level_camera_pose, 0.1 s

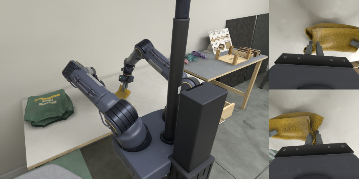R -102 686 1185, -21 97 -14, 81 26 52, 11. L -268 686 1080, 22 97 14, 81 -26 52, 13. Base. Camera 1589, -1 50 87, 100 3 0
R475672546479597486581526552011 L433671520522597514581474552013 B500500500

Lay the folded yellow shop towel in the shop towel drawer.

R475670546479597486581525553005 L433670520521597513581475552008
